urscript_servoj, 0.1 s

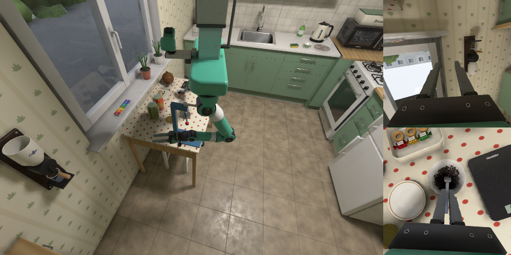R joints 75 15 83 -157 79 -38, 203 -587 76, 46 -21 -86, -58 -80 -12, 8. L joints 6 -38 136 5 -14 -5, 318 228 285, 99 8 -10, -8 100 0, 38. Torso joints 324. Base. Camera 27 906 1174, 5 -66 -75, -100 -7 0
servoj([1.3054, 0.2676, 1.4423, -2.7350, 1.3727, -0.6584]) # right
rq_move(230) # right
servoj([0.1070, -0.6615, 2.3731, 0.0940, -0.2432, -0.0927]) # left
rq_move(135) # left
set_torso([0.324])
set_base([0.000, 0.000, 0.0000])

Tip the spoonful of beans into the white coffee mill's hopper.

servoj([1.3483, 0.1711, 1.4749, -2.6233, 1.2094, -0.8572]) # right
rq_move(255) # right
servoj([0.1082, -0.6619, 2.3735, 0.1001, -0.2434, -0.0989]) # left
set_base([0.000, 0.000, 0.0001])
